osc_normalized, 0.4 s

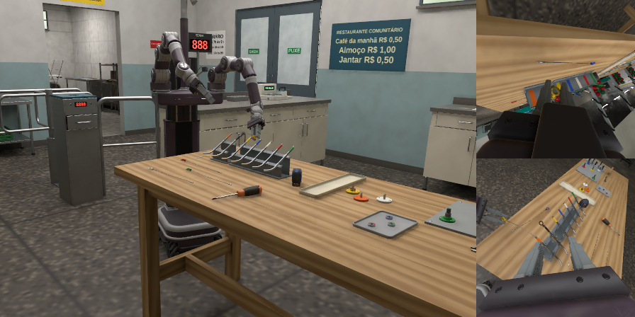R 664 -70 303, 63 47 -62, 77 -51 39, 50. L 642 205 87, 68 -34 -65, 72 50 49, 19. Base. Camera 2566 -737 482, -89 39 -24, 39 92 2

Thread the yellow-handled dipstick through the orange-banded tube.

[0.000, -0.002, 0.000, 0.000, 0.000, 0.000, -0.07, 0.033, -0.060, 0.271, 0.427, 0.074, -0.007, 1.00, 0.000, 0.000, 0.000]
